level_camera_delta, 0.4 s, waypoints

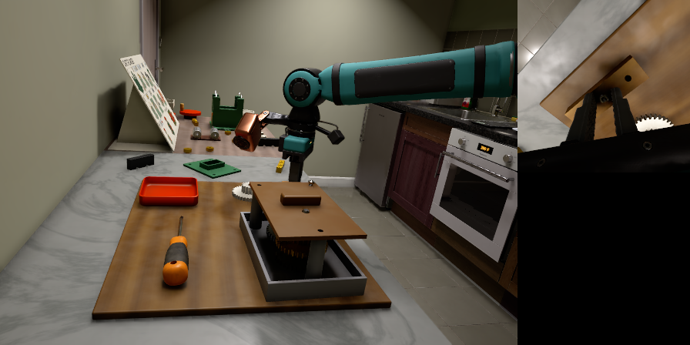R 111 294 803, 0 100 0, -33 0 -94, 21. Camera 334, 3 32 95, 100 -9 0

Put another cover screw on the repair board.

R500471500500500500501
